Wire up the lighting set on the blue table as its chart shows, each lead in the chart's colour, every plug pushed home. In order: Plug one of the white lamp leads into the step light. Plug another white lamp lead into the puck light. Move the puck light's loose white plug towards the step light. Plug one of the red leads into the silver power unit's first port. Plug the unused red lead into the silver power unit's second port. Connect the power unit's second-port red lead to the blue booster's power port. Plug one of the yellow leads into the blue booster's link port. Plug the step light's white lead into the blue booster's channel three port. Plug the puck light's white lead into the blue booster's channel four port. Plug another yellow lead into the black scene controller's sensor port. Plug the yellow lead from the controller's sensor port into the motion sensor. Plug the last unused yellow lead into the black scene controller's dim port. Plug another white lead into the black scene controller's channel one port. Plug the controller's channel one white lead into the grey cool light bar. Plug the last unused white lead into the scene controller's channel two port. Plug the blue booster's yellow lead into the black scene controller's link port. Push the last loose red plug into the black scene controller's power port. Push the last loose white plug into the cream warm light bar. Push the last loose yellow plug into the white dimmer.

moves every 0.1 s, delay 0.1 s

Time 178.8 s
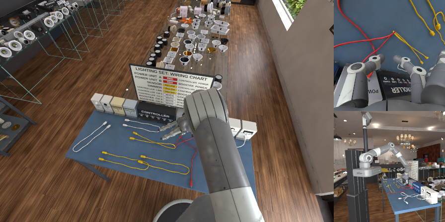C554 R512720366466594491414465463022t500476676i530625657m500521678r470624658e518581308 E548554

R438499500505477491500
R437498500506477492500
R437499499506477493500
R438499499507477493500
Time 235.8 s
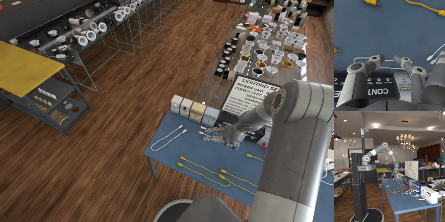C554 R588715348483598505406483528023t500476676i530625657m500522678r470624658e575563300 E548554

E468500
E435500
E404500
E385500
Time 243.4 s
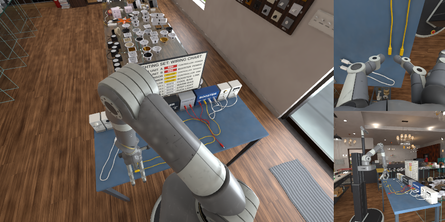C554 R454723323495600502530503405023t500476676i530625657m500522678r470624658e481559307 E505554

hold
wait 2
R499499500
hold
hold
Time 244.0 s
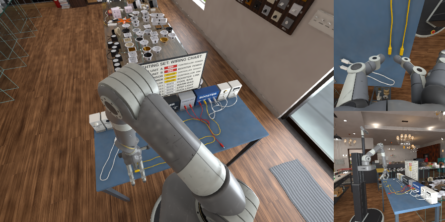C554 R453723323495600502530503405023t500476676i530625657m500522678r470624658e481559306 E505554

R501501500
R502508500
R503515501
R503518501
R503518501
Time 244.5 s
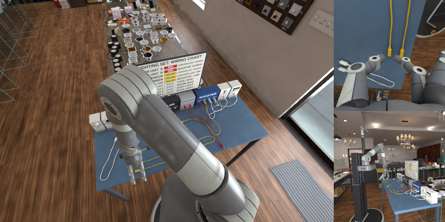C554 R454727323495600502530503405023t500476676i530625657m500522678r470624658e479563309 E505554

R502517500
R501516499
R500513499
R500508500
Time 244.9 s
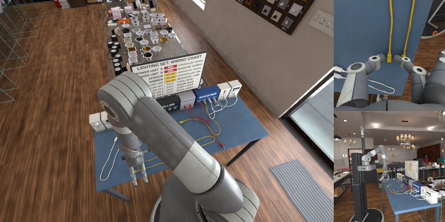C554 R455735323495600502530503405023t500476676i530625657m500522678r470624658e476570311 E505554

hold
R501502500
hold
hold
R501502501t500504500m500497501
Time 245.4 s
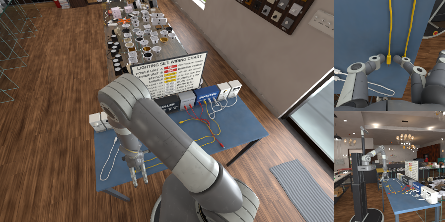C554 R455736323495600502530503405022t500476676i530625657m500521678r470624658e476570312 E505554

Rt500505500m500496501
Rt500505500
Rt500505500m500495500
Rt500505500m500494500
Rt500505500
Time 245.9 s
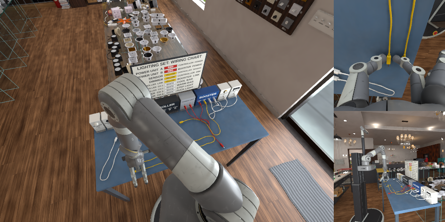C554 R455736323495600501530503405013t500481676i530625657m500518678r470624658e476570312 E505554

Rt500505500m500495500
Rt500504499i500499501m500494498
Rt500512494i500495505m500480491r500497502
Rt500520490i500493506m500468484r500494505
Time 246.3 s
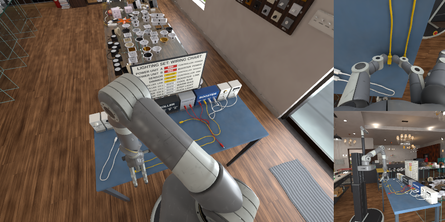C554 R455736323495600502530503405008t500484676i530625657m500516678r470624658e476570312 E505554

Rt500522489i500492507m500466482r500491507
Ri500490507m500466482r500493505
Ri500493505r500495504
Ri500494504r500498501
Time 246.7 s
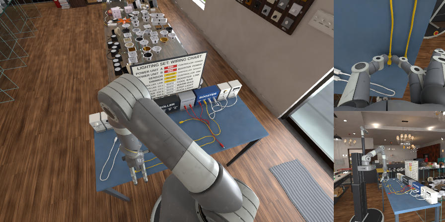C554 R455736323495600502530504405005t500486675i530613667m500514677r470609670e476570311 E505554

Ri500492505
R500500499
R500495499i500494504r500496502
R501486500i500495503m500467482r500494504
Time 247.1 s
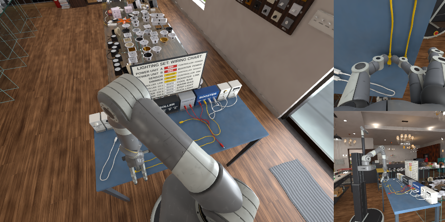C554 R455735323495600502530503405005t500486675i530605672m500514677r470608670e476569311 E505554

R502474502499501499500
R502466506498504499500i500499500r500495503
R504466514496509499500i500499500r500499500e525475502
R506471522494515499500
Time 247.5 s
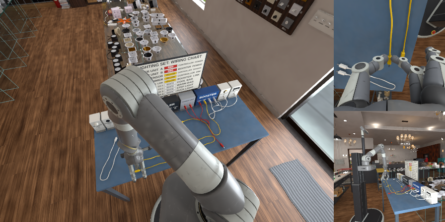C554 R456723325496600500525501403005t500486675i530601674m500514677r470602674e484559310 E505554

R508478531491521499500i500497501r500499500
R511485538490525499500i500496502r500497501
R512490540489527501500i500496502r500496502
R512493540489527502500i500496502r500496502
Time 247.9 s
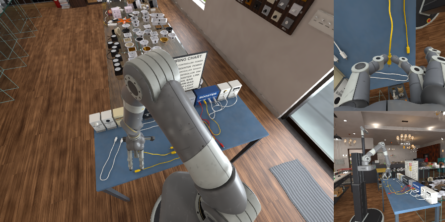C554 R460714339495599489492489401005t500486675i530598675m500514677r470600674e498557321 E505554

R513496539489526503500r500496502e528512529
R513499539490527504500e528514528
R513502539490527506500e531516528
R514504539491527507500
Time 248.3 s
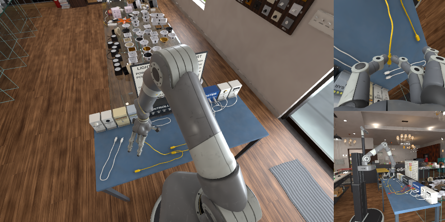C554 R465713356483596477453472416005t500486675i530595677m500514677r470596676e511563333 E505554

R514508539492527507500
R514511538493526508500
R513514537494526509500
R512516536495526509500
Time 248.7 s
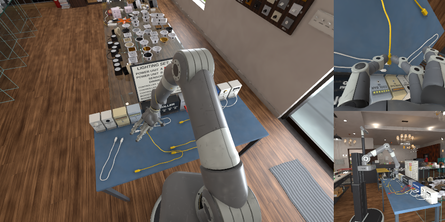C554 R471716374463590477428456446005t500486675i530595677m500514677r470595676e526573344 E505554

R511518531496522508500
R508518525498517507500e526524514
R505516517500512505500e517518509
R502511509500506503500
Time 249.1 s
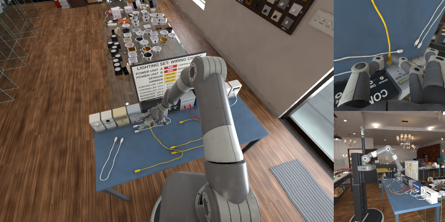C554 R474724387447584486421445473005t500486675i530595677m500514677r470595676e536584350 E505554

R500506504
R499502501501501500500
hold
hold
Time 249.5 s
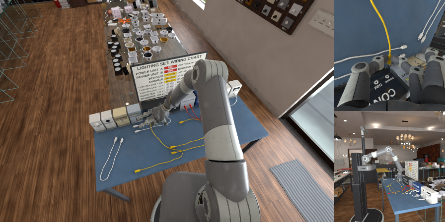C554 R474726389445583488421444476005t500486675i530595677m500514677r470595676e537585351 E505554

Rt500522489i500508496r500508496
Ri500514492r500514492
Ri500514492r500514492
Ri500513492r500513491
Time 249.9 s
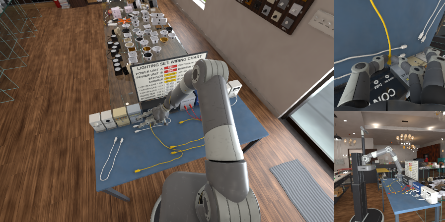C554 R474726389445583488421444476005t500486675i530604672m500514677r470605671e537585351 E505554

Ri500513491r500513491
Ri500513490r500513490
Ri500512490r500510492
Ri500509493r500508493
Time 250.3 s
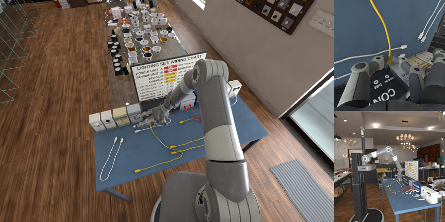C554 R474726389445583488421444475005t500486675i530619661m500514677r470620661e537585351 E505554

hold
hold
R498502509
R495504519500500501500
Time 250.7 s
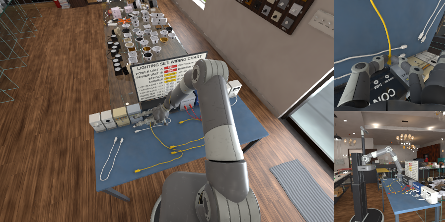C554 R474726389445583488421444475005t500486675i530626655m500514677r470626655e537586351 E505554

R493505523
R494505522
R495502516
R497500511
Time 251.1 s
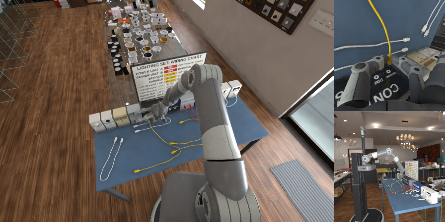C554 R472728399445582488421443475005t500486675i530626655m500514677r470626655e533593353 E505554

R498500507
R498500506
R498500506
R498500506
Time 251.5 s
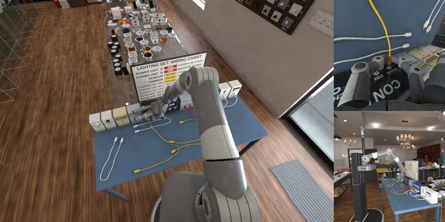C554 R470728402445582488421443476005t500486675i530626655m500514677r470626655e532594353 E505554

hold
hold
R498500506501500501500
R497500509
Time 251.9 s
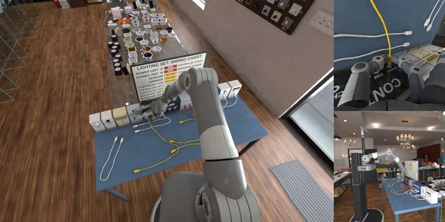C554 R470728403445582488421443475005t500486675i530626655m500514677r470626655e532595354 E505554

R497500509501500500500
R497499509
R497499509502501501500
hold
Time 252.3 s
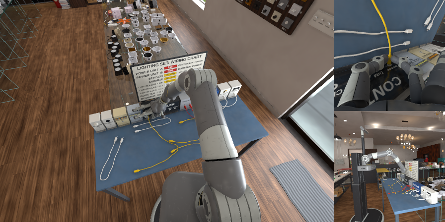C554 R469728406444582488422443474005t500486675i530626655m500514677r470626655e532596354 E505554

hold
hold
R498500503500500500500
R499500501499500499500
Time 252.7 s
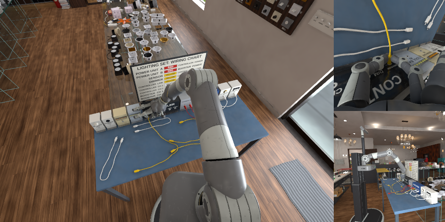C554 R469728405444582489422443475005t500486675i530626655m500514677r470626655e532596354 E505554

hold
hold
hold
R499500501t500511495m500482492
R499500500t500499500m500499500
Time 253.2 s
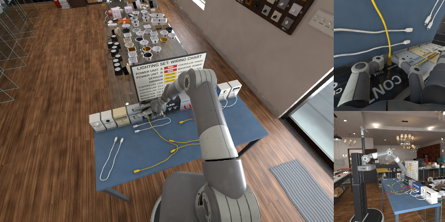C554 R469728405444582488421443475005t500486675i530626655m500514677r470626655e531596354 E505554

Rt500498500m500501500
Rt500498500m500503500
R500501500t500497500m500503500
R500500499t500494500m500506500
R504496496t500493500i500499501r500499501
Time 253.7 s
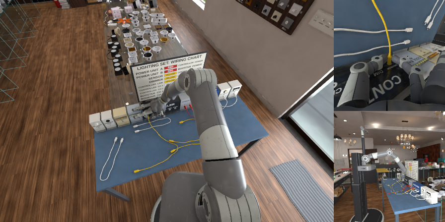C554 R470728405444582488421443475012t500482676i530626655m500517677r470626655e532596354 E505554

R508492491t500495500
R513488481500498500500
R515485470501494498500i500499501e506471492
R510487459502487495500e493468488
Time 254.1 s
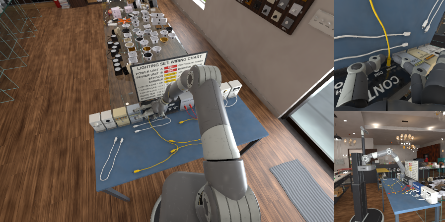C554 R474724399445583488422444473022t500476676i530625656m500522678r470625656e535587351 E505554

R501491451502481493500
R491495446504475491500
R486497445506470489500
R483498443507469489500
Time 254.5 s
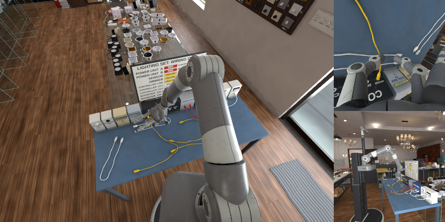C554 R473721376460589478429455446023t500476676i530625657m500522678r470625656e525574344 E505554

R483498443509469490500e453476473
R484498443510469492500e453477469
R484498443510469493500e454479465
R485499442511469494500e456480461
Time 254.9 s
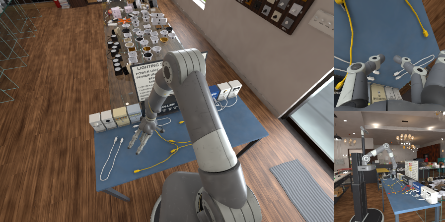C554 R467720351483596478459473413023t500476676i530625657m500522678r470625656e506564332 E505554

R484499442512469496500e456481456
R485499442512469497500e458483453
R486500445512471498500e462487452
R488504453510475500500
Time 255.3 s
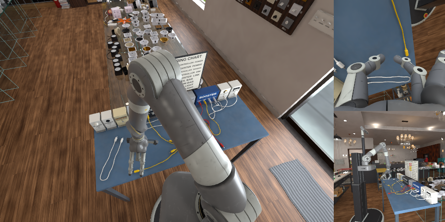C554 R460720326495600492504492400023t500476676i530625657m500522678r470625656e488557312 E505554

R491507463508480501500
R495508476505488501500
R498508488502494500500
R499505496501498500500
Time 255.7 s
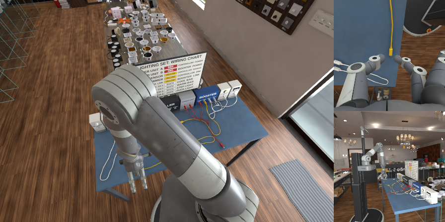C554 R457723312495600501529503404023t500476676i530625657m500522678r470625656e479558301 E505554

hold
hold
hold
R501507500
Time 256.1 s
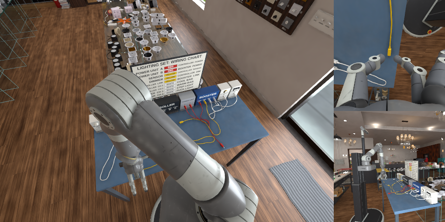C554 R456724312495600502530503405023t500476676i530625657m500522678r470625656e478558300 E505554

R501513501500501500500
R501515501500502500500
R502515500500502500500
R502516500
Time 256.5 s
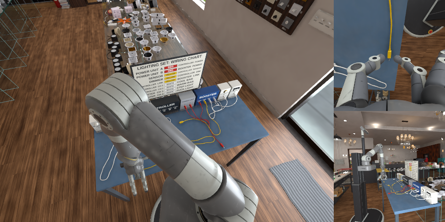C554 R457729312495600502528503404023t500476676i530625657m500522678r470625656e474563302 E505554

R501516500
R500512500
R500507500
R500503500
